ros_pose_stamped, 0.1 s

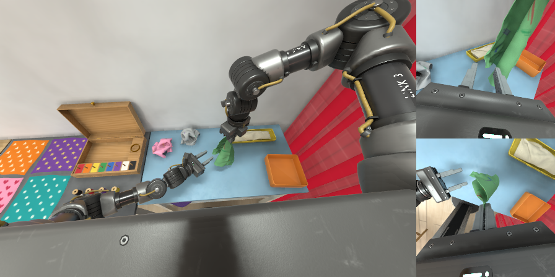R 429 -132 341, 0 0 -100, 57 -82 0, 2. L 440 -33 178, 58 -76 -28, -80 -61 0, 37. Base. Head -5 57. Camera 120 -6 838, 54 -5 -84, -9 -100 0
right_pose: {position: {x: 0.4294, y: -0.1324, z: 0.3410}, orientation: {x: 0.955, y: 0.296, z: -0.001, w: 0.001}}
right_gripper: {position: 0.0019}
left_pose: {position: {x: 0.4396, y: -0.0325, z: 0.1776}, orientation: {x: 0.716, y: -0.355, z: 0.538, w: 0.267}}
left_gripper: {position: 0.0369}
base: {forward: 0.0000, left: 0.0000, turn_left: 0.000}
head: {pan: -0.086, tilt: 0.995}

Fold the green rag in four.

right_gripper: {position: 0.0004}
left_pose: {position: {x: 0.4497, y: -0.0458, z: 0.1736}, orientation: {x: 0.717, y: -0.355, z: 0.538, w: 0.266}}
base: {forward: 0.0000, left: 0.0000, turn_left: 0.001}
head: {pan: -0.083, tilt: 0.996}
